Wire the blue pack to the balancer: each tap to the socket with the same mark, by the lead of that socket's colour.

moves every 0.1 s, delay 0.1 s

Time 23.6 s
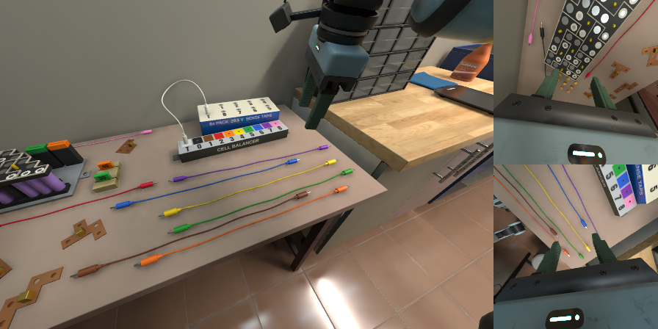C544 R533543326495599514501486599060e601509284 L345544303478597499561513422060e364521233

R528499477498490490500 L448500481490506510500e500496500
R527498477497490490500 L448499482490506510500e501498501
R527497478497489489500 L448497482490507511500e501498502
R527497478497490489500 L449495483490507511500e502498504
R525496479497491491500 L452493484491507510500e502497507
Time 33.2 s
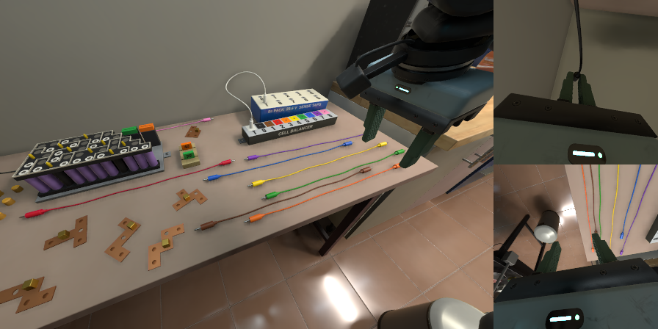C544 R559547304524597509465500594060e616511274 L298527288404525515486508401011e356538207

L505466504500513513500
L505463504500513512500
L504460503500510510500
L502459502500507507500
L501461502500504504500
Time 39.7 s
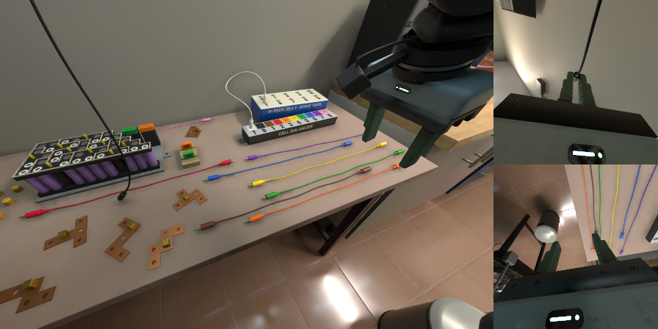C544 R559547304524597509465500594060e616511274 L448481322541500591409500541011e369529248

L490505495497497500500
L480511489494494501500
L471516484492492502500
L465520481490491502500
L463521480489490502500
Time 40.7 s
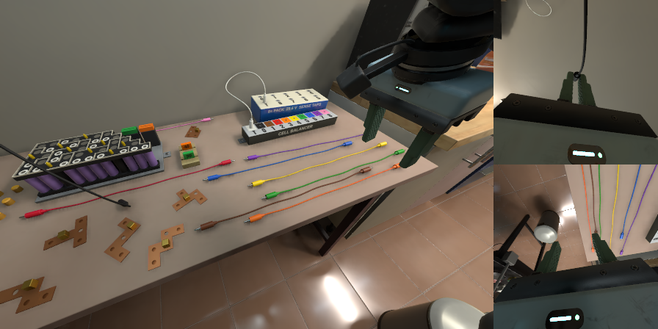C544 R559547304524597509465500594060e616511274 L419498307515528595401504514011e359531225

L463523482490488501500
L463524482490488500500
L462525482491487500500
L463525482492487500500
L463525483492487499500
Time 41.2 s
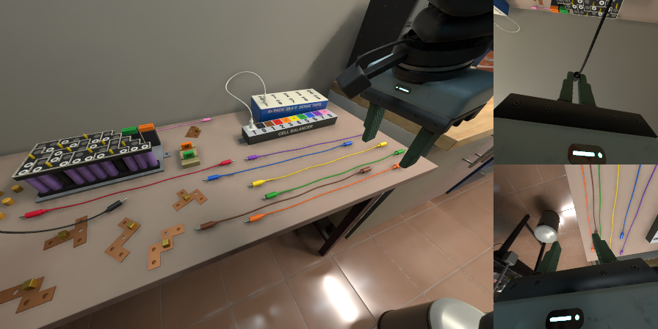C544 R559547304524597509465500594060e616511274 L398510296493545589400503491011e356535209

L463526484492486498500
L464527485493486498500
L464527485494486499500e502506474
L465527486495486498500e503507476
L465527486495485498500
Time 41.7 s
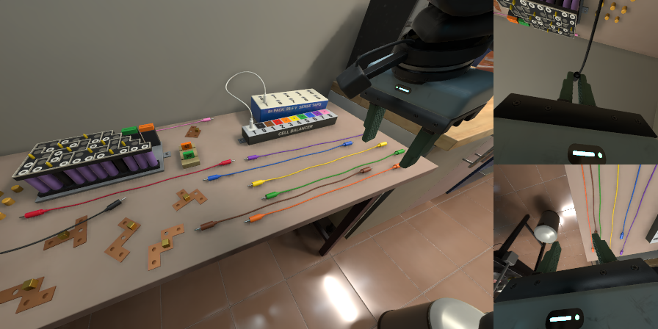C544 R559547304524597509465500594060e616511274 L378525287473557578406503465011e357538193

L465528486495485498500
L465529487495485497500
L466528487496485497500
L465528486495485498500
L466527487495486498500
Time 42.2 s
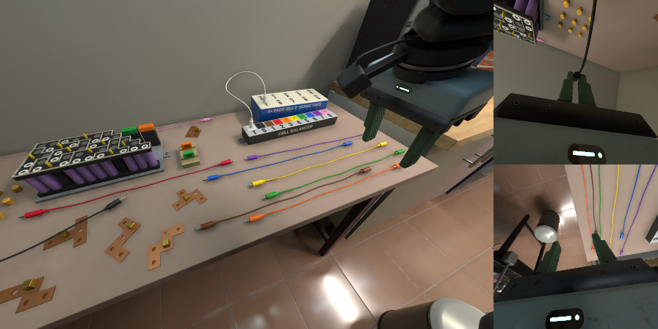C544 R559547304524597509465500594060e616511274 L358541280456565562420503440011e359540181

L468525488496486498500e502502492
L474521490497488498500
L482514493498492499500
L491508496
hold
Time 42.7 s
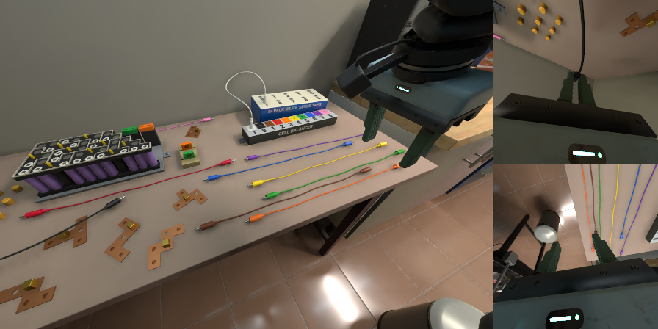C544 R559547304524597509465500594060e616511274 L343553274446570546436500423011e361540177

hold
hold
hold
hold
hold
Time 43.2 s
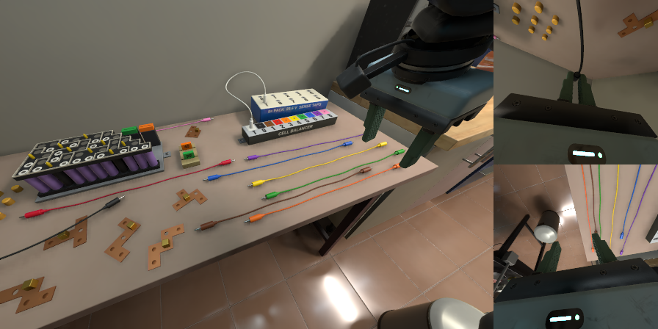C544 R559547304524597509465500594060e616511274 L342554274445570545436500423011e361539176

hold
hold
hold
L501500502 B500500501
L502500504 B500500503
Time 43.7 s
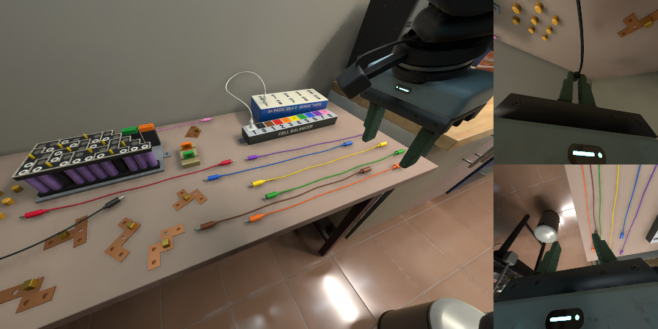C544 R559547304524597509465500594060e616511274 L342554274445570545436500423011e361539176

L503500505 B500500505
L505500507500501500500 B501501506
L506500509500502500500 B501501507
L506500510500502500500 B500501509
L508500512500502500500 B500501511
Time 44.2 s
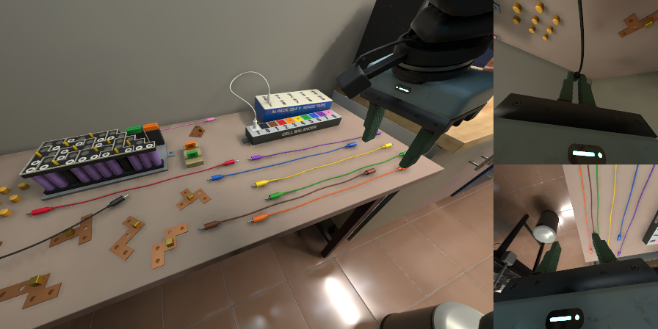C544 R559547304524597509465500594060e616511274 L344554277446570546435500424011e360539179

L510499513500503500500 B501501513
L510500515500503500500 B501501514
L511500516500503500500 B501502515
L513500517500503500500 B501502516
L514500518500504500500 B501502518
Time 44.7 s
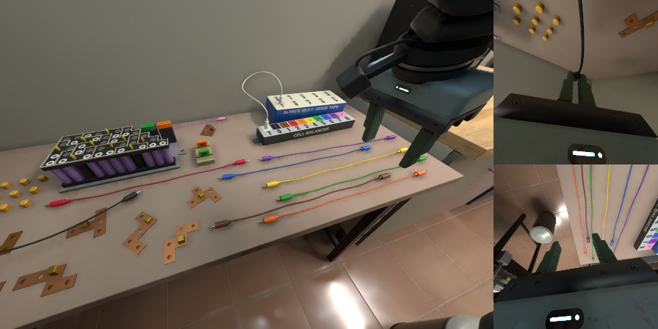C544 R559547304524597509465500594060e616511274 L350554284448570549431500427011e358539187

L515500520500504500500 B500502519
L516500520500504500500 B501502520
L517500520500504500500 B501502520
L518500522500505500500 B501502521
L519499522500505500500 B501502522
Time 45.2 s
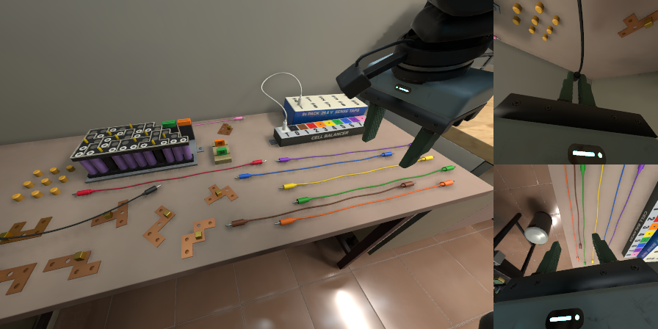C544 R559547304524597509465500594060e616511274 L358554295452571552426500433011e356539199

L520499521500504500500 B501502523
L521500522500504500500 B501502524
L522501522500505500500 B501502524
L522500522500505500500 B501503524
L522500521500505500500e503498525 B501503524
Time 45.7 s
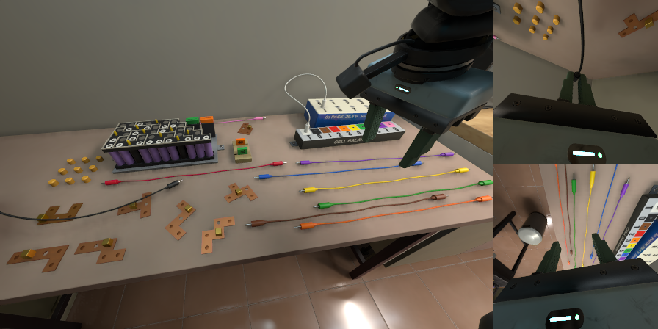C544 R559547304524597509465500594060e616511274 L370554307457571556420500440011e356541213

L523500521501505500500 B501502524
L524499520501505500500 B502502524
L524500519500505500500 B502502523
L523500519500505500500 B501502523
L523500518500505500500 B501503523
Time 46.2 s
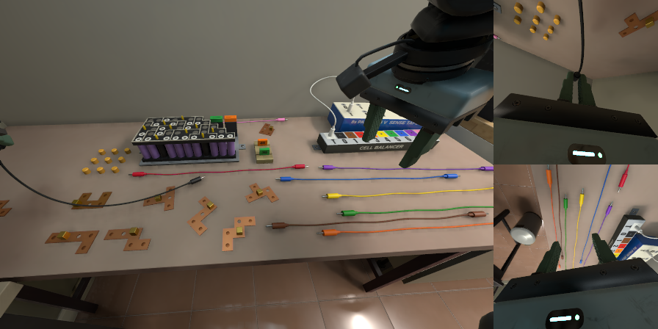C544 R559547304524597509465500594060e616511274 L383554319462570560415500447011e359540227

L523499517500505500500 B501503523
L522500517500504500500 B501502521
L522500516500504500500 B501502520
L522500514500504500500 B501502520
L520500513500504499500 B501502519
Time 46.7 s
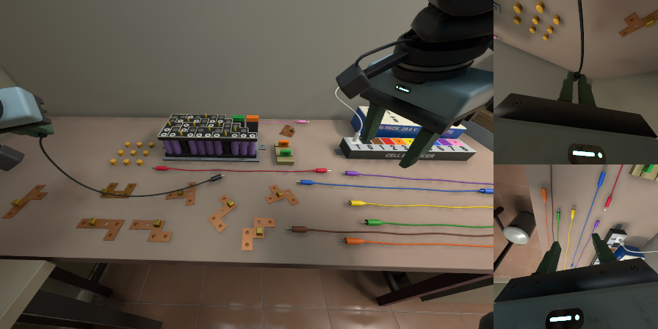C544 R559547304524597509465500594060e616511274 L395554328468571563411500455011e364541240

L519500512500504499500 B501502518
L519500511500503500500 B501501517
L517500510500503500500e507496512 B500501515
L515499509500503500500 B500501514
L514499507501503500500 B501502512
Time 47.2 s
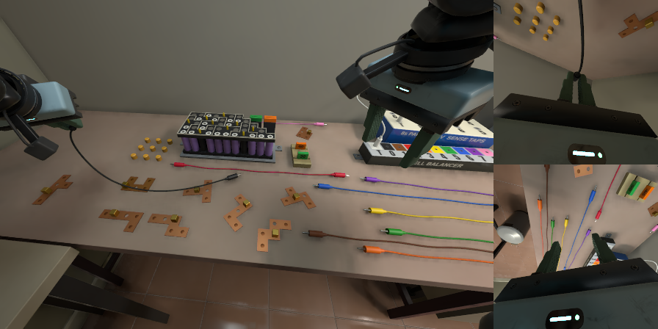C544 R559547304524597509465500594060e616511274 L406554334472571565408500461011e368540248

L512500507 B501501511
L510501507500502500500 B501501509
L509500505 B500501508
L507500503500501500500 B500501506
L505500502500501500500 B500500505
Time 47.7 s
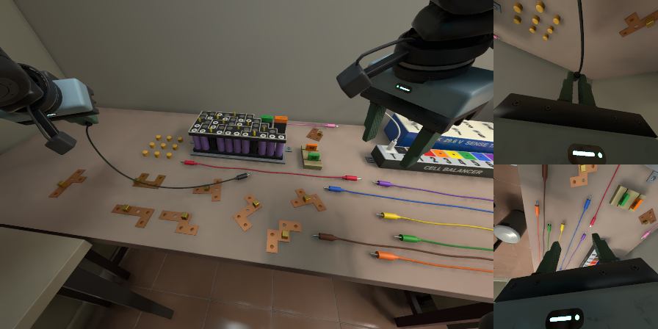C544 R559547304524597509465500594060e616510274 L412553338475571566406500465011e371540253

hold
L502500501
hold
hold
R489503503501499498500
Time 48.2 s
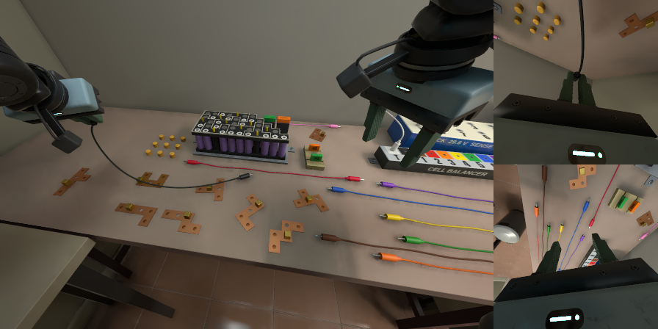C544 R559547304524597509465500594060e616511274 L414553339476571567406500465011e372540254

R477507507502497497500
R465511511503496495500
R457513514504495493500
R453514515504494493500e450492523
R452514514504494493500e447493520
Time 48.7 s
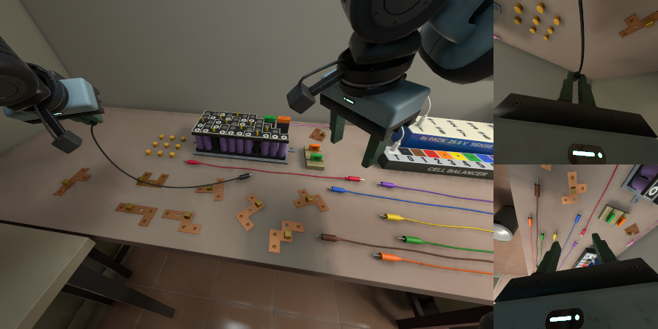C544 R545551308531594514459499591060e602508283 L414553339476571566406500465011e372540254

R451514514504494493500e444498518
R452514515504494493500e444501514
R451515515504494493500e442500509
R452514515505494493500e442494501
R454513514505494494500e444497498
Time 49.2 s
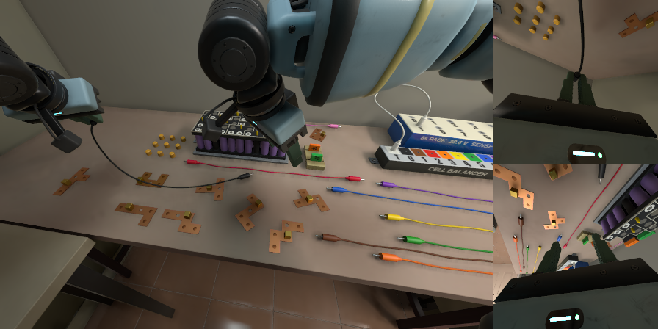C544 R518559317542588524450500586060e571507292 L414553339476571566406500465011e372540254

R457511514504494494500e448504497
R468509511503495496500
R478507507502497497500
R489504504
R497503501501499500500
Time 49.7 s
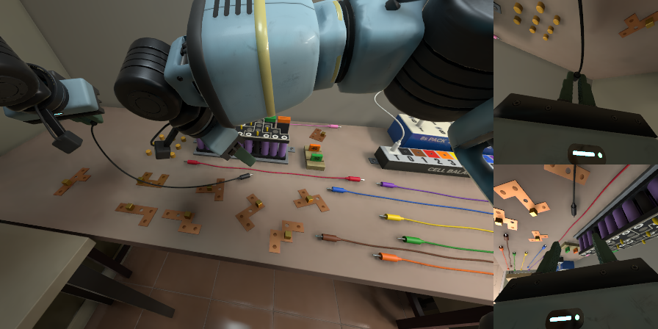C544 R498565323548581533442501582060e546509291 L414554339476571566406500465011e372540254

hold
hold
hold
R501508502502499498460
R503519503504497495500
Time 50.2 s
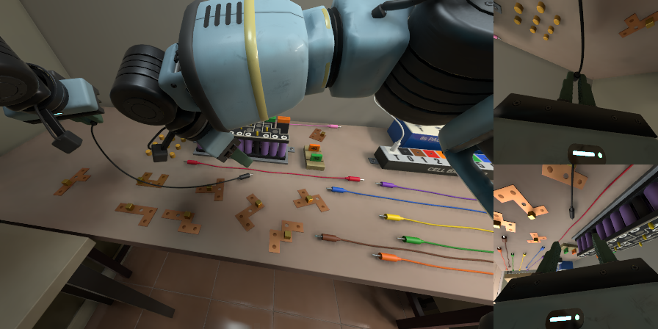C544 R497566323548581534441500581060e546509291 L414554339476571567406500465011e372540254

R505529504505495493500
R506534505506494492500
R505533504505496494500e492512502
R503528502502498497500
R501519500501499499500
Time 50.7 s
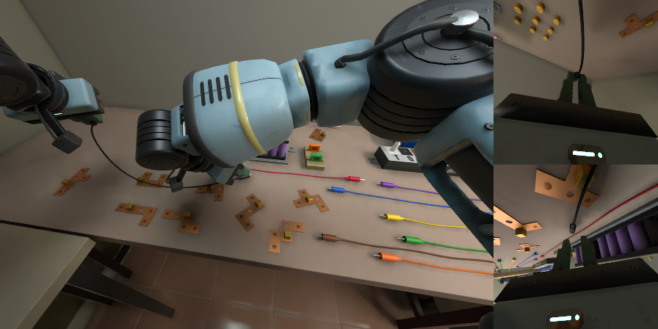C544 R500580325553571545436500576020e542516293 L414554339476571566406500465011e372540254

R500512500
R500506500
hold
hold
R500503500499500500480
hold
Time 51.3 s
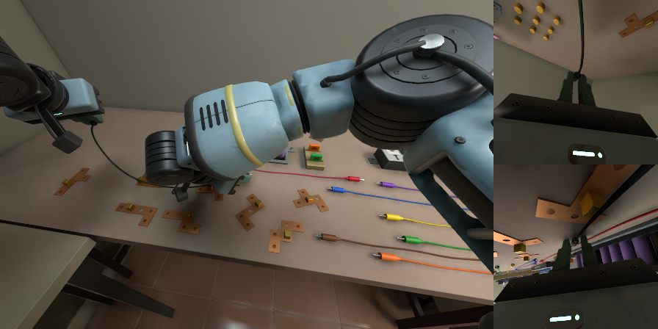C544 R500586326554570547435500576020e541519293 L414554339476571567406500465011e372540254

hold
hold
hold
hold
hold
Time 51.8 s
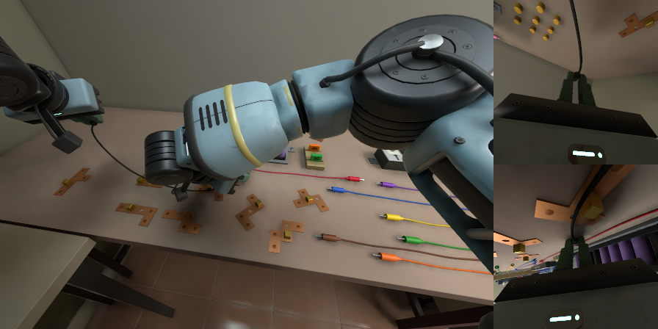C544 R500586326554570547435499576011e541519293 L414554339476571567406500465011e372540254

hold
R500492499 L501490500
R500481499 L502479499
R501471499500503502500 L505475497500496498500
R502471498501506504500 L508478495500491496500
R503477497501509506500 L511487493500487494500
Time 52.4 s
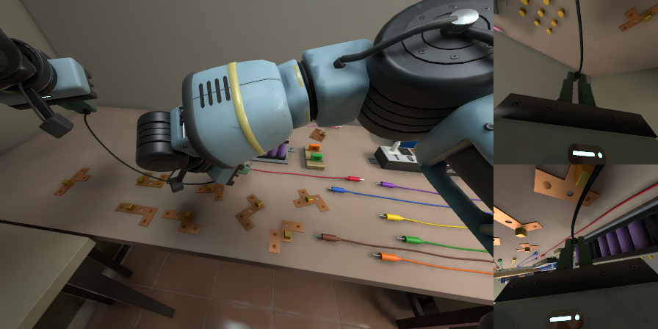C544 R500577325554571545437498578011e542515293 L415545338474571565408502461011e374537256

R504485496501511507500e507490498 L512495492500485492500
R506487495501512507500e503493499 L512499492500484492500e510488509
R506487495501513507500e509493499 L512499491500483492500e508480507
R506488495501512507500 L513499491500483492500e510477505
R505487496501512507500 L514499491500484491500e510477504
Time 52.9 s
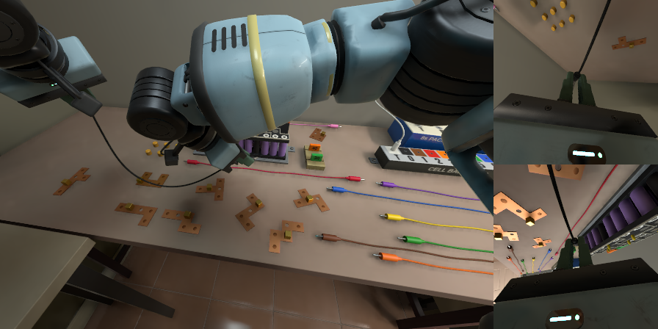C544 R503568323553578535456490589011e547510292 L422542333467575557424515436011e380530261

R505488495501512507500 L513499491500484491500e510478503
R505488495501512507500 L512499490500484492500e511479503
R506488495501512507500 L513499490500483492500e511478502
R506488496501512507500 L514499491500484491500e510480501
R505488495501512507500 L513499491500484491500e511485503
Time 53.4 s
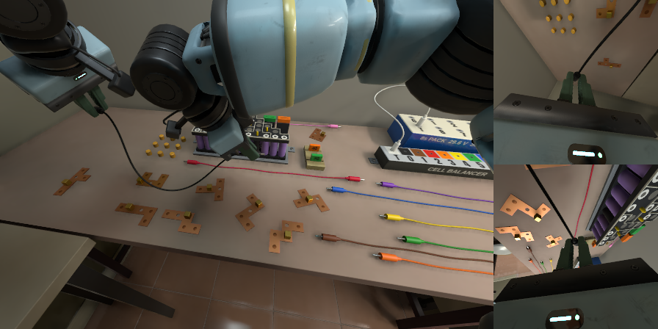C544 R505562320548584525480483596011e553507291 L429542328463581546451525416011e386518263

R505488495501512507500 L513499491500483492500e510488503
R505488495501512507500 L513499491500484492500e511486502
R505489495501512507500 L513499490500484492500
R505489495501511507500 L513499490500484492500
R505490496501512506500 L513499491500483491500
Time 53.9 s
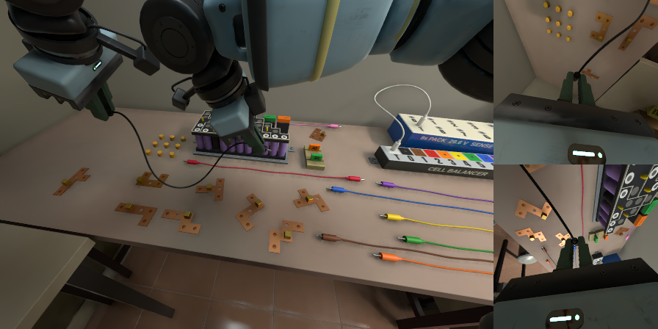C544 R508555317541590516504480598011e559504290 L436541323463586534484530406011e391510264

R505491496501512507500 L514499491500483491500e509489501
R504491495502512507500 L514499491500484492500e508487499
R505491494501512507500 L514498490500484492500e507492501
R505492496501512507500 L513500490500484492500e506496502
R505493496501512507500 L513499491500484491500
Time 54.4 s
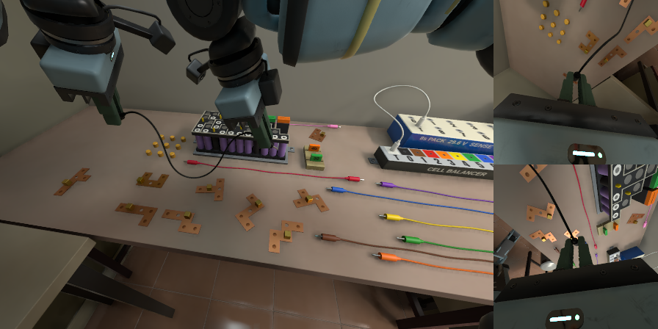C544 R511550315532594510529480593011e567502290 L444541318468592523519530407011e396507266

R505493495501512507500 L514499491500484491500
R504493495501511507500 L514499491500484492500
R504493495501511507500 L514499491500484492500
R505493496501512507500 L513499491500483492500
R505493496501512507500 L514499491500483491500
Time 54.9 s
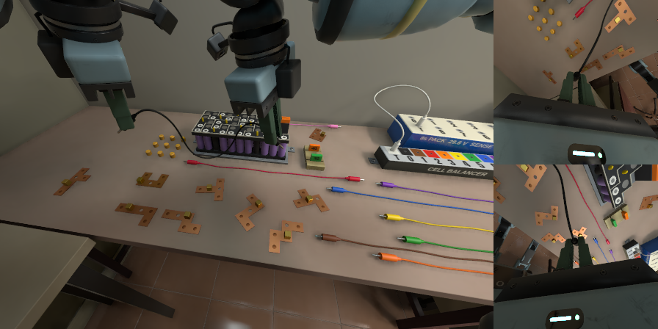C544 R513546312521598506552483584011e575500288 L451540312477596515551525418011e398506267

R505494495501512507500 L515499491500484491500
R504494495501512507500 L514499490500484492500
R504493495501512507500e515495493 L514499490500484492500e501496498
R504493496501512507500 L514498491500484492500
R505493496501512507500 L514498491500484492500
